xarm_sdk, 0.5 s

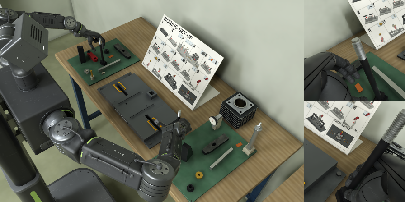R 507 -253 72, 4 32 -95, 98 15 10, 3, tips 12 31 104, 20 46 105, 5 47 105, -9 36 47, -18 35 43. L 507 399 94, 4 -36 -93, -98 15 -10, 32, tips 13 -17 105, 20 -61 106, 5 -62 105, -8 -34 56, -18 -33 50. Base. Camera -51 -797 1162, 40 52 -76, 79 -61 0
right.set_servo_cartesian([506.7, -252.8, 71.7, 174.3, -17.8, 100.3])
right.set_gripper_position(36)
right.move_thumb(12.3, 30.5, 104.5)
right.move_index(20.1, 45.5, 105.0)
right.move_middle(4.7, 47.5, 105.1)
right.move_ring(-8.8, 35.9, 46.8)
right.move_little(-18.3, 35.1, 43.0)
left.set_servo_cartesian([507.3, 399.5, 94.5, -173.7, -20.1, -101.0])
left.set_gripper_position(339)
left.move_thumb(12.8, -16.6, 104.6)
left.move_index(19.6, -61.3, 105.5)
left.move_middle(5.4, -61.5, 105.3)
left.move_ring(-8.4, -33.6, 55.9)
left.move_little(-17.9, -33.2, 49.8)
base.move(0.0, 0.0, 0.0)

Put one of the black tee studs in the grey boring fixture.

right.set_servo_cartesian([482.5, -225.8, 70.6, 174.3, -17.3, 124.6])
right.set_gripper_position(0)
right.move_thumb(13.7, 42.2, 100.7)
right.move_index(18.5, 39.6, 102.6)
right.move_middle(4.6, 41.5, 102.5)
right.move_ring(-8.5, 35.6, 46.8)
right.move_little(-17.8, 34.6, 43.0)
left.set_servo_cartesian([507.3, 399.8, 94.4, -173.7, -20.1, -101.0])
left.set_gripper_position(338)
left.move_index(19.6, -61.4, 105.6)
left.move_middle(5.4, -61.7, 105.3)
left.move_ring(-8.3, -33.7, 56.4)
left.move_little(-17.7, -33.2, 49.8)
base.move(0.0, 0.1, 0.0)
